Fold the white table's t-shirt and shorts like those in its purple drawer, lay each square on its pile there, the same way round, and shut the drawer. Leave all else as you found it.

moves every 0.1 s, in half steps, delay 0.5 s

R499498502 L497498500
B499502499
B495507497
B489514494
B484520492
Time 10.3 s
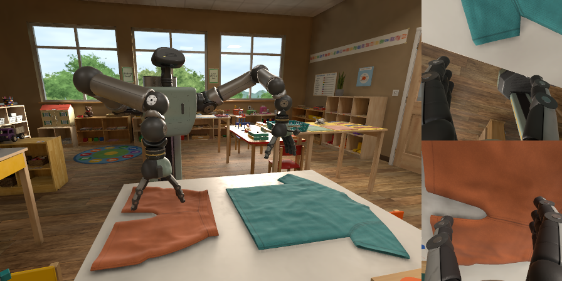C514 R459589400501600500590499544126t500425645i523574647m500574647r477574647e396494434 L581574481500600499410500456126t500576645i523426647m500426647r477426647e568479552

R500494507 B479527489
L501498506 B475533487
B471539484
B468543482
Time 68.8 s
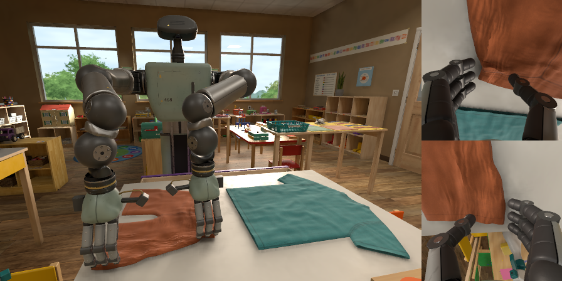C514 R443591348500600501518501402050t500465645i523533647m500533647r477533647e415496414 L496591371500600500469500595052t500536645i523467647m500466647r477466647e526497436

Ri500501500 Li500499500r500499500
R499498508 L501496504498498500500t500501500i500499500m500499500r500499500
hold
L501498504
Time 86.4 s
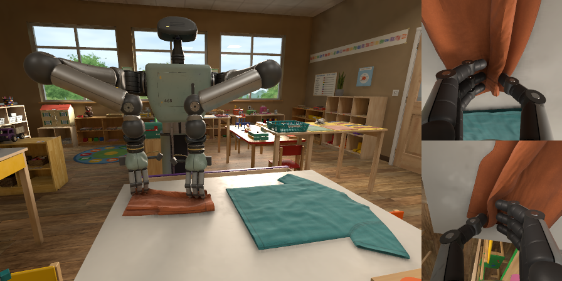C514 R433592428500600500543500410016t500483645i523516647m500516647r477516647e369485421 L489592420502599487516513598021t500520645i523481646m500481646r477481647e551488441

Ri500504500m500504500r500504500
Rm500502500
hold
hold
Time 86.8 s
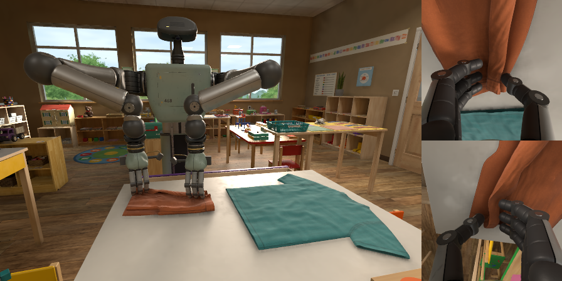C514 R433592429500600500543500410033t500474645i523525647m500525647r477525647e369485421 L488592421502599487516513598037t500528645i523473646m500473647r477473647e551488441

R502498500 L500498500
hold
hold
hold
R500502512500498500500 L500500512502502500500
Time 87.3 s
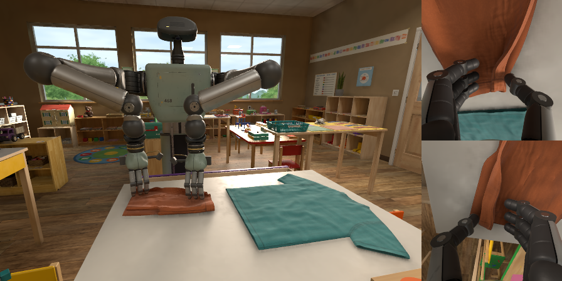C514 R433592429500600500543500410042t500469645i523529647m500529647r477529647e369485421 L488592421502599487516513598041t500531645i523471646m500471647r477471647e551488441

R498504522500496502500 L500502522506504499500
R496504524500494502500 L499502524508506500500
R496502524500494500500 L497502524510506502500
R495502526500494500500 L499502524510504502500
R497502526 L499500524508504501500
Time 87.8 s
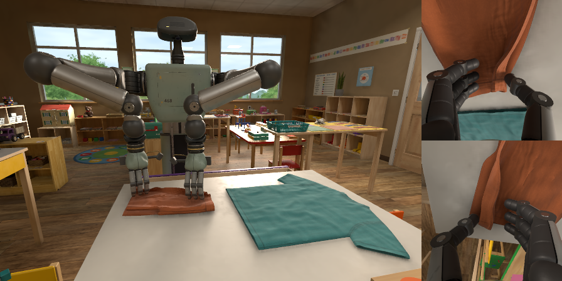C514 R433592429500600500543500410042t500469645i523529647m500529647r477529647e369485421 L488592421502599487517513598041t500531645i523471646m500471647r477471647e551488441

R497500526500496500500 L499500526508504501500
R497500528500494500500 L499500526508504501500
R496502530500494500500e509500498 L501500529506504501500e502498500
R496502530500494500500 L500500531502504500500
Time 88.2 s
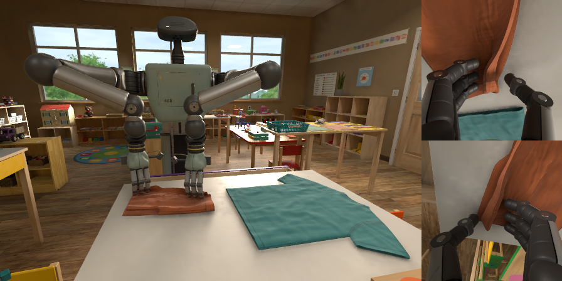C514 R432593434500600500547500412042t500469645i523529647m500529647r477529647e370487420 L488593426502600493521506598041t500531645i523471646m500471647r477471647e552490441

R497496526500494500500 L499496526500504500500
R497492524500494500500 L499492524500506500500
R499484518500492500500 L498484520500506500500
R500478512500492500500 L499476516500504500500
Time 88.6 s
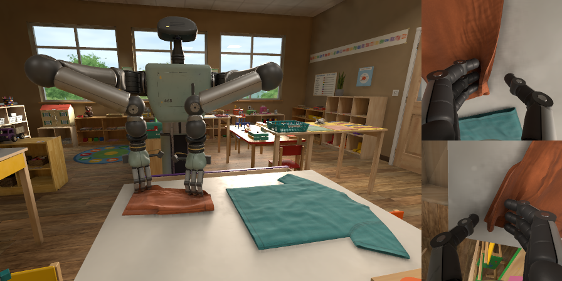C514 R432594439500600500550500413042t500469645i523529647m500529647r477529647e371487420 L488593431501600499523501597041t500531645i523471646m500471647r477471647e552490442

R499472506500494500500 L500470512500504500500
R499470504500494502500 L500468508500504500500
R502478502 L501478504
R502492502
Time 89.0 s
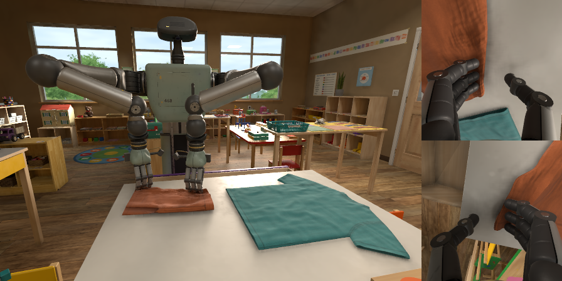C514 R431593445500600500555500416042t500469645i523529647m500529647r477529647e371486420 L487592437501600499528500596041t500531645i523471646m500471647r477471647e553489442

hold
hold
hold
R510492490500490498500t500499500i500502500m500501500r500502500 L520488490500496500500t500501500i500499500m500499500
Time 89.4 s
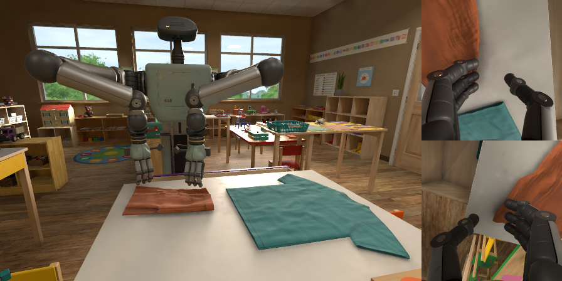C514 R431587445499600500558500419042t500469645i523529647m500529647r477529647e371482420 L487586438500600499530501595041t500531645i523471646m500471647r477471647e554485443

R522484480500482498500t500495500i500505500m500505500r500505500 L543478476502492500500
R527482475500480500500 L553476467502492500500
R527484475500478500500 L553478467500492500500e542482524
R529484475500478500500 L553478467500490500500e540478526
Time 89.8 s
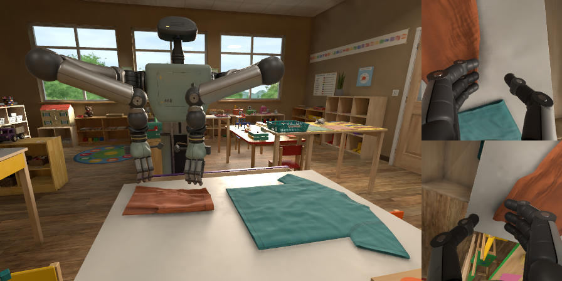C514 R431587445499600500558500419042t500469645i523529647m500529647r477529647e371482420 L487586438501600499530500595041t500531645i523471646m500471647r477471647e554485443

R531484475500478500500r500501500 L551478465500490500500
R536486472500478500500e530482493 L550482463500490500500e528482522
R540486471500478500500 L548484460500490500500e521468520
R544488472500478500500 L548486460500490500500e517472517
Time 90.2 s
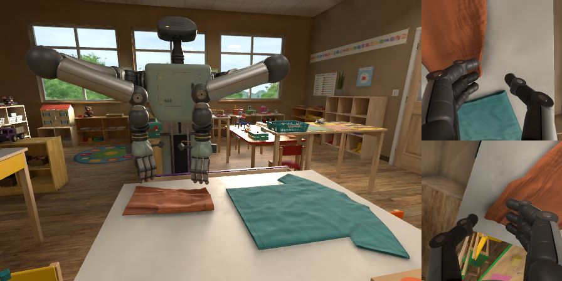C514 R436584440500600500570500428050t500466645i523533647m500533647r477533647e373480420 L497581432500600500524500597043t500531645i523471646m500471647r477471647e563482448

R548490470500478500500 L549486458500490500500
R552492471500478500500 L547488454500490500500
R556494472500478500500 L545492454500488500500
R559496470500478498500 L543494453498488500500
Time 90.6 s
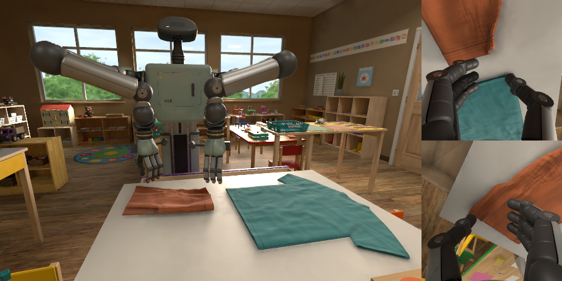C514 R443581433500600500581500441051t500465645i523533647m500534647r477534647e380476418 L508578423500600501517499599043t500531645i523470646m500471647r477471647e569477453

R561498471498478498500 L544496451498488500500
R560498475498478500500 L540496451500488498500e493498495
R561500477500476500500 L538496450500488498500e486498489
R559504479500478500500 L534496449498490500500e484504487
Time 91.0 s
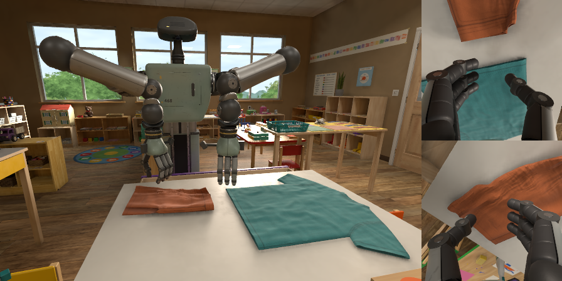C514 R453580428500600501589500454051t500465645i523533647m500534647r477534647e390475416 L518575414499600501510499600043t500531645i523470646m500471647r477471647e572475455

R557508478500478500500 L534498449498490500500e484506487
R556508482500478500500 L532498449498488500500
R554510484498478498500 L528498450500488500500
R552512485498478498500e554506506 L528498450500488500500
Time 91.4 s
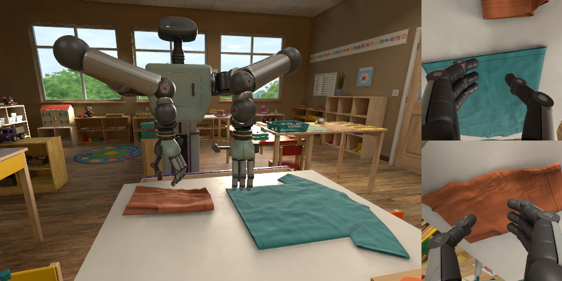C514 R468579420500600501596500472051t500465645i523533647m500534647r477534647e402475415 L528575402500600501499499600043t500531645i523470646m500471647r477471647e571475455

R549512487500480500500e557504509 L526498450498488498500
R553512488500478500500 L526498450498490498500
R549512491500480500500 L523498455500490500500
R527508495498488500500 L513498474
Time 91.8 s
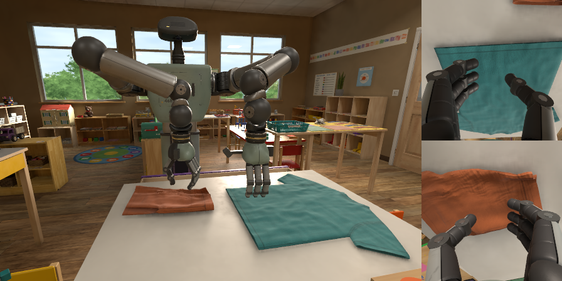C514 R481582416500600501599500489051t500465645i523533647m500534647r477534647e415477416 L536575390499600501491499600043t500531645i523470646m500471647r477471647e567477452

L503498493
R498496502
R498496502500500498500
hold
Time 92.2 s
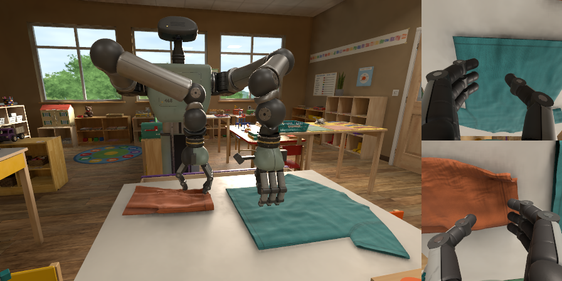C514 R491584413500600501600500503051t500465645i523533647m500534647r477534647e427478418 L541575380500600501484499599043t500531645i523470646m500471647r477471647e560479447

hold
hold
hold
R495498503 L495498503
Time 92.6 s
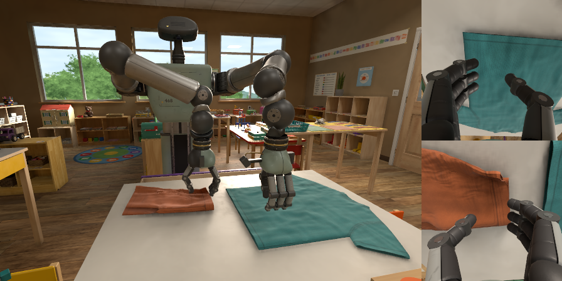C514 R494585413500600500600500506051t500465645i523533647m500534647r477534647e428478418 L542575378499600501482499598043t500531645i523470646m500471647r477471647e559479446

R493498503
L495498503
hold
hold
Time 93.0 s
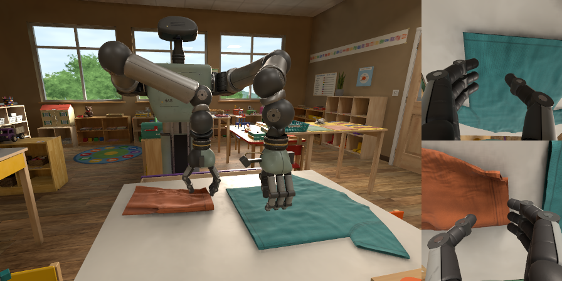C514 R494585413500600500600500506051t500465645i523533647m500534647r477534647e428478418 L542575378499600501482499598043t500531645i523470646m500471647r477471647e559479446

hold
R510508500499496504500t500502500i500499500m500499500r500499500
R523518498499492508500t500506499i500497500m500497500r500497500
R526522501498492510500t500502500i500499500m500499500r500499500
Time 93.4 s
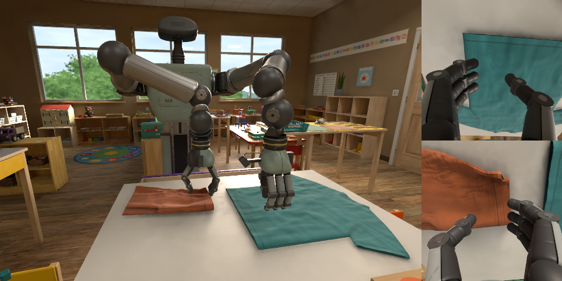C514 R493585413500600500600500506051t500465645i523533647m500534647r477534647e427478418 L542575378499600501482499598043t500531645i523470646m500471647r477471647e559479446

R522520500498492510500m500499500r500499500
R514518501t500498500
R506518501
R500518500t500499500
R496514499
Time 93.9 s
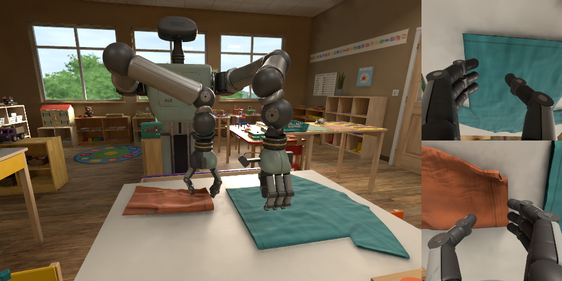C514 R497588412496600500599504510048t500467645i523532647m500533647r477532647e436480420 L542575378499600501482499598043t500531645i523470646m500471647r477471647e559479446

R498508502
R497502504
hold
hold
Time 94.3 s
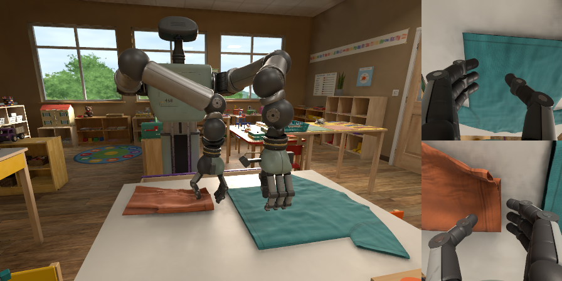C514 R500593412493600499599507513048t500466645i523532647m500532647r477532647e441484422 L542575378499600501482499598043t500531645i523470646m500471647r477471647e559479446

hold
R498500502
R498502502
R498504502
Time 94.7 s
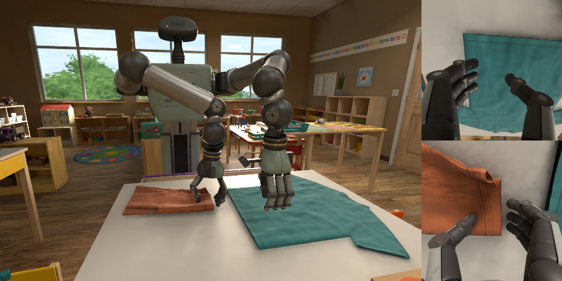C514 R499594412493600499599507513048t500466645i523532647m500532647r477532647e441485422 L542575378499600501482499598043t500531645i523470646m500471647r477471647e559479446

hold
R498502502
R498504502
R498504502
R498504502
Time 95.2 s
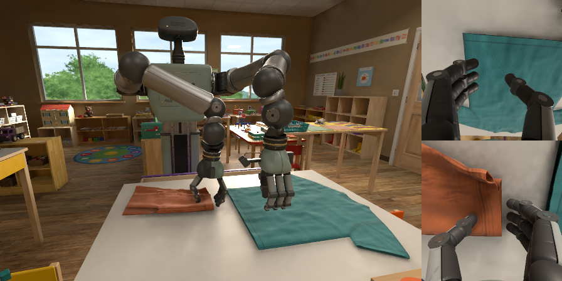C514 R499595412493600499599507513048t500466645i523532647m500532647r477532647e441485422 L542575378499600501482499598043t500531645i523470646m500471647r477471647e559479446

hold
hold
Rr500501500
hold
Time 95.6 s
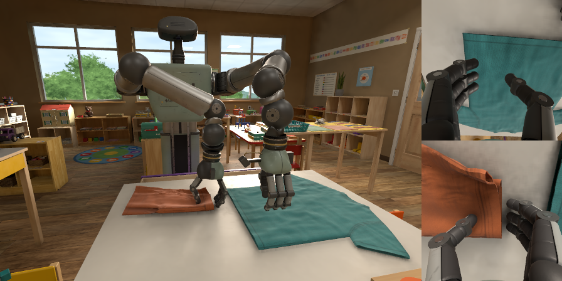C514 R500596412493600499599507513048t500466645i523532646m500532646r477532647e441486422 L542575378499600501482499598043t500531645i523470646m500471647r477471647e559479446

hold
R496502501r500501500
R494502501t500505499i500498500m500498500r500498500
R492502500t500510498i500495499m500495499r500495499
R490502500t500515497i500492499m500492499r500492499
R490502500t500513497i500492499m500492499r500493499
R492500500t500513497i500492499m500492499r500492499
R491500502t500512497i500492499m500492499r500492499
R493500503t500510497i500492499m500492499r500492499
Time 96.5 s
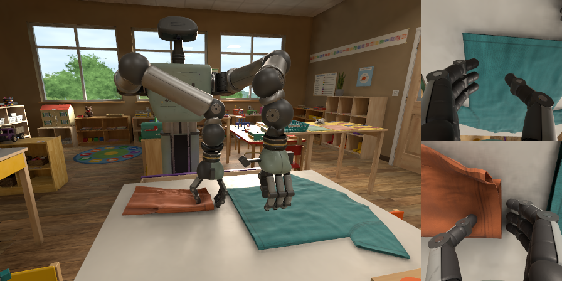C514 R499596412494600499599506513046t500468645i523531646m500532646r477531646e440486421 L542575378499600501482499598043t500531645i523470646m500471647r477471647e559479446

R494502501t500509498i500493499m500493499r500493499
R492502500t500507498i500493499m500494499r500494499
R492502500t500507498i500494499m500494499r500495499
R492504500t500506499r500495500
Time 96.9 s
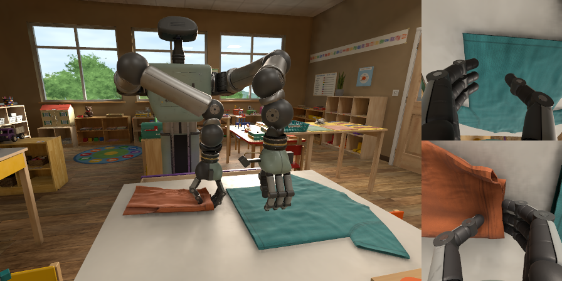C514 R498596412493600499599507513021t500483641i523522645m500522645r477521645e439486421 L542575378499600501482499598043t500531645i523470646m500471647r477471647e559479446

R492502500i500495500m500495500r500496500
R492502500t500505499r500496500
Rt500506499i500496500m500494500r500496500
Rt500506498i500495499m500493499
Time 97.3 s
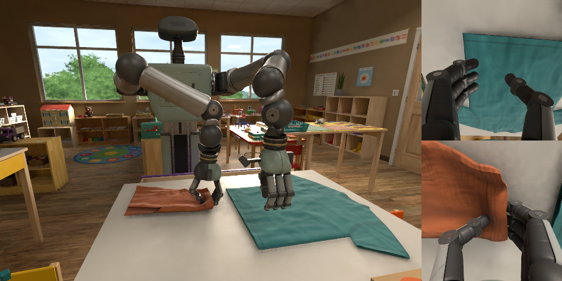C514 R497597412493600499599507513008t500490640i523515644m500515644r477514644e438486421 L542575378499600501482499598043t500531645i523470646m500471647r477471647e559479446

Rt500506498r500496499
Rt500507498i500495499m500492498
hold
Rr500497499
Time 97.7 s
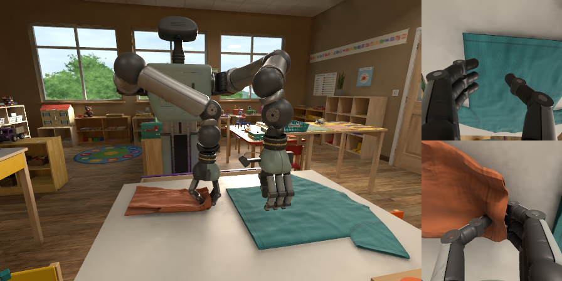C514 R496596412493600499599507513005t500492640i523512645m500514645r477511644e437486420 L542575378499600501482499598043t500531645i523470646m500471647r477471647e559479446

Rt500508497i500496499r500496499
Rm500491498
hold
R493498503i500496499
R493488503500500498500t500508497
R494480501499500496500t500509496m500490497r500497499
R494474501499500496500i500497499
R491472502501500496500t500509496i500497499m500490497r500497499
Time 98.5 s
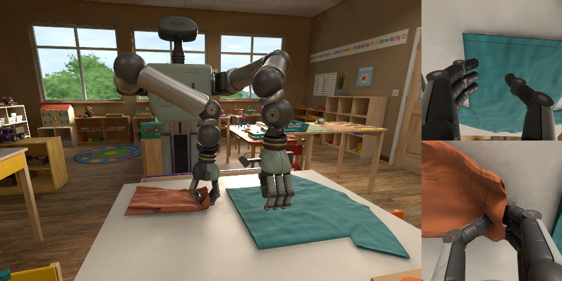C514 R496596412493600499599507513004t500493641i523508645m500514646r477507644e437486420 L542575378499600501482499598043t500531645i523470646m500471647r477471647e559479446

R489470502501500496500
R486470499501502496500
R484472501501500494500t500509496m500489497r500497500
R480472500501500494500
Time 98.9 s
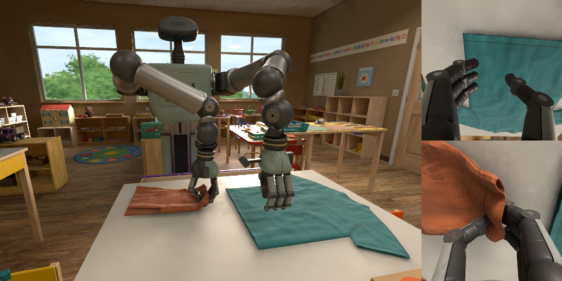C514 R495592412496600499599504513003t500493641i523506644m500514646r477506644e434483419 L542575378499600501482499598043t500531645i523470646m500471647r477471647e559479446

R478470500i500498499
R476472499501502496500t500510495i500497499m500488496r500497499
R474474499501502494500
R472474499501500494500
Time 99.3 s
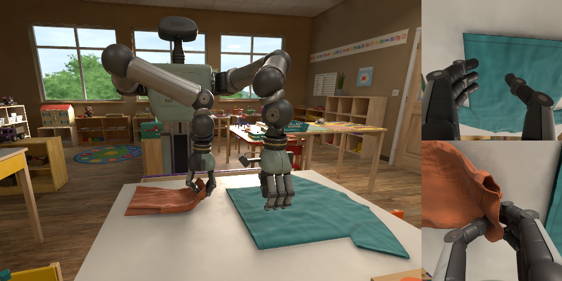C514 R492587411499600500599501512003t500494642i523505644m500514647r477505644e428479418 L542575378499600501482499598043t500531645i523470646m500471647r477471647e559479446

R467474500501500494500
R463476501e455480500
R462478499501502496500
R462480499501502494500
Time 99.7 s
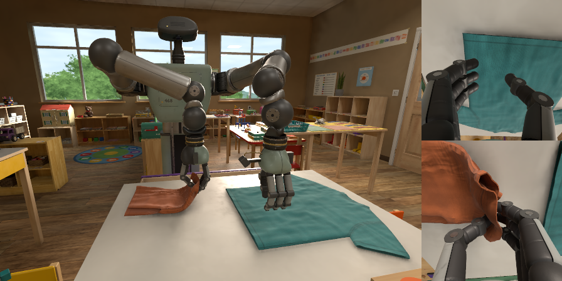C514 R488581411503600500599498511002t500494642i523504643m500513647r477504644e419476416 L542575378499600501482499598043t500531645i523470646m500471647r477471647e559479446

R460482498501500494500
R456484498501500494500
R454486497501500494500
R453490499501502496500
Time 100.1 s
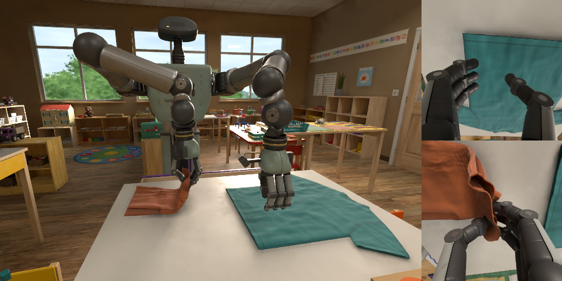C514 R480576410506600500599494511002t500494642i523503643m500513647r477504644e409472416 L542575378499600501482499598043t500531645i523470646m500471647r477471647e559479446

R453492499501502496500
R453494499501500494500t500510495e445498510
R454496497501500494500
R454498497501500494500
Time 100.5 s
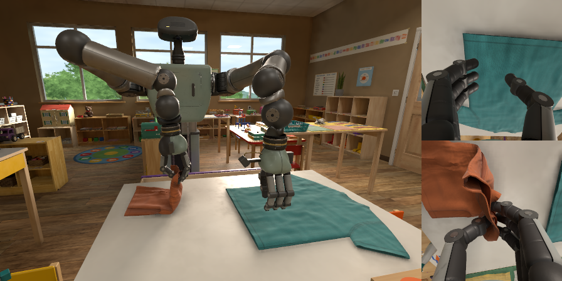C514 R470572409512599501599488510002t500494642i523503643m500514647r477504644e396471417 L542575378499600501482499598043t500531645i523470646m500471647r477471647e559479446

R453502499501502496500
R455504500501502496500
R458506498501500494500
R460508498499500494500
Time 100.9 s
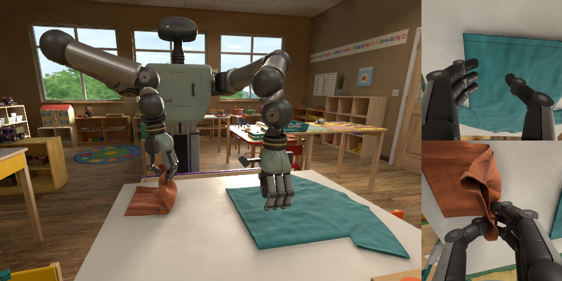C514 R460571408516599501598484510002t500494642i523503643m500514647r477504644e383470419 L542575378499600501482499598043t500531645i523470646m500471647r477471647e559479446

R462510499499500494500
R464514499501502494500
R465516500501502496500e469512514
R467516500501500496500e471510515
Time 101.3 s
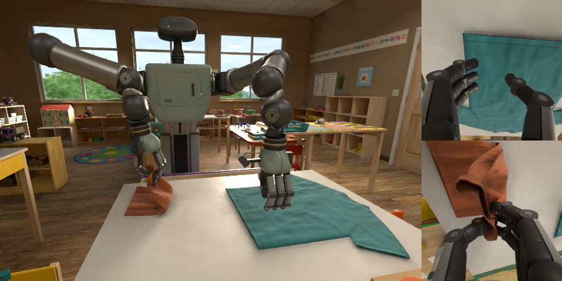C514 R452573408519598502598481509002t500494642i523503643m500514647r477504644e371473422 L542575378499600501482499598043t500531645i523470646m500471647r477471647e559479446

R472516499501500494500e471514515
R476518499
R478518500499502496500
R479520502499502494500
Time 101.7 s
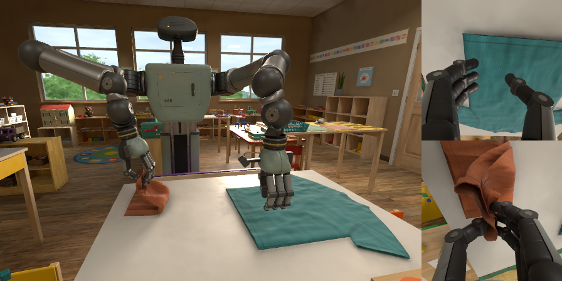C514 R444576407523597502597477508002t500494642i523503643m500514647r477504644e361476426 L542575378500600501482499598043t500531645i523470646m500471647r477471647e559479446

R481520503
R486520499501500496500
R488520500501500496500
R491520502501500496500
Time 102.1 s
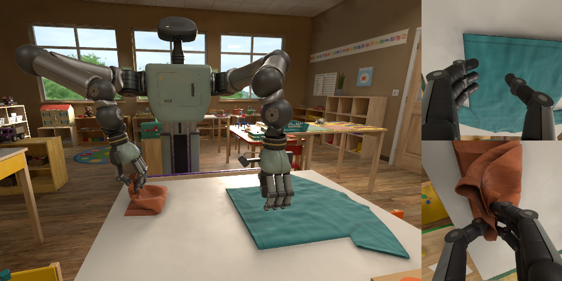C514 R438580406527596502596473508002t500494642i523503643m500514647r477504644e355479430 L542575378500600501482499598043t500531645i523470646m500471647r477471647e559479446

R493520503499500496500
R494520501499502496500
R496520501501502496500
R500514502501500496500
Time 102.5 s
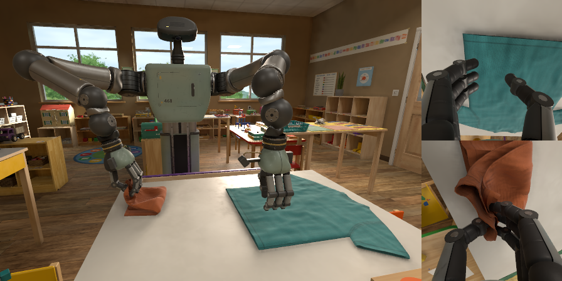C514 R434585406531595502595469507002t500494642i523503643m500514647r477504644e351483432 L542575378500600501482499598043t500531645i523470646m500471647r477471647e559479446

R502506502
Rr500498499
hold
hold
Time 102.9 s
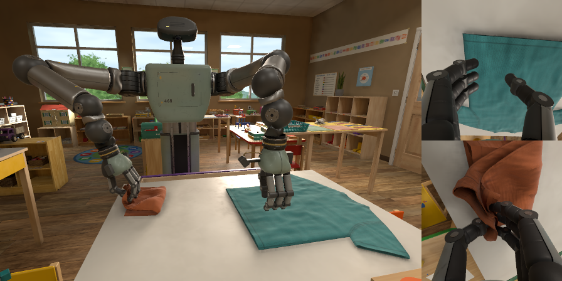C514 R433590406533594502594467506002t500494642i523503643m500514648r477504644e349486433 L542575378500600501482499598043t500531645i523470646m500471647r477471647e559479446

hold
hold
R504498503
hold
hold
R502500502m500487495
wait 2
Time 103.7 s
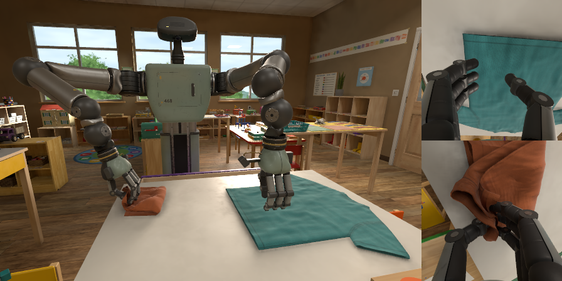C514 R433590406534594502594466506002t500494642i523503643m500514648r477503644e349487433 L542575378500600501482499598043t500531645i523470646m500471647r477471647e559479446

R500500502t500506498i500501501m500490497r500501501
R498500502t500498501i500505502m500494498r500505502
R494500501t500490503i500511503m500500499r500511503
R494500501t500492503i500508503m500497499r500507503
R494502501t500489503i500508502m500501499r500508502
R493502503i500502500m500500499r500503500
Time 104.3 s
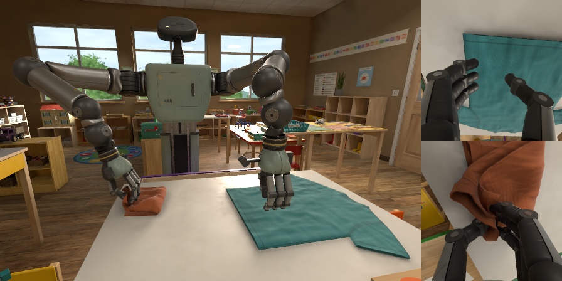C514 R434590406534594502594466507002t500494642i523504644m500514648r477504644e349487433 L542575378500600501482499598043t500531645i523470646m500471647r477471647e559479446

R493500503t500494500i500504499m500504499r500505499
R494500501t500500499i500501500m500501500r500501500
R494500501t500498499i500504500m500504500r500504500
R493500503r500502500
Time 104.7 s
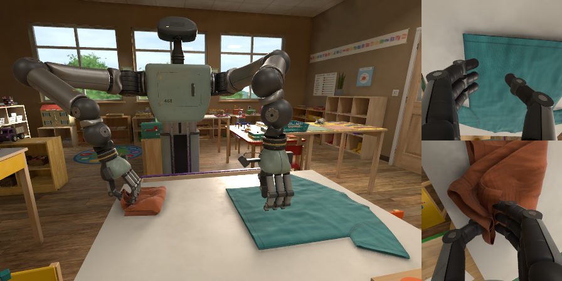C514 R432591406534594502594466506011t500485645i523513647m500513647r477513647e348487434 L542575378500600501482499598043t500531645i523470646m500471647r477471647e559479446

R493502503t500495500i500505500m500505500r500505500
R494502501t500498500i500502500m500502500r500502500
R496500501t500496500i500504500m500504500r500504500
R496498501t500494500i500507500m500507500r500506500
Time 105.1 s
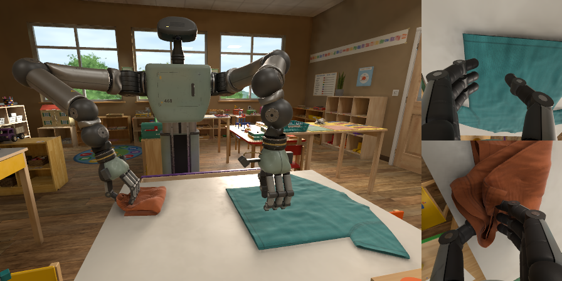C514 R431591406534594502594466507016t500482645i523515646m500515646r477516647e347488434 L542575378500600501482499598043t500531645i523470646m500471647r477471647e559479446

Rt500491500i500510500m500510500r500510500
Rt500492500r500508500
hold
hold
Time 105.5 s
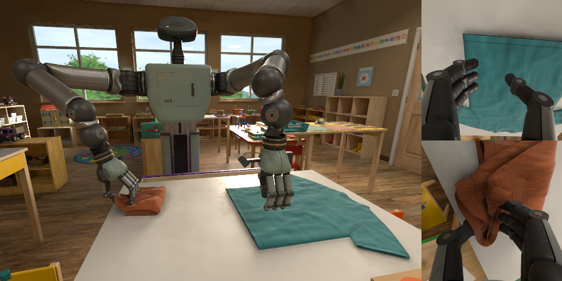C514 R429592406534594502594466506023t500479645i523519646m500519646r477519647e346488435 L542575378500600501482499598043t500531645i523470646m500471647r477471647e559479446

hold
R493498505
R486498508
R482498509
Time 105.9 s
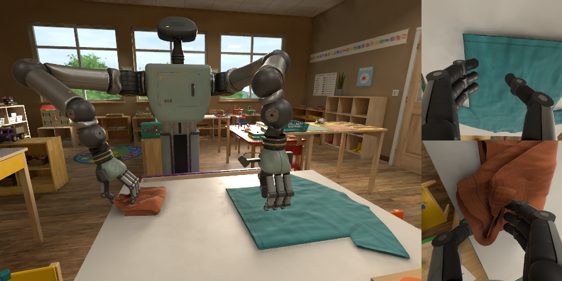C514 R429592406534594502594466506041t500470645i523529647m500529646r477529647e346488435 L542575378500600501482499598043t500531645i523470646m500471647r477471647e559479446

R480498508
R476498508
R474498507e480512519
R473498505
R473500505
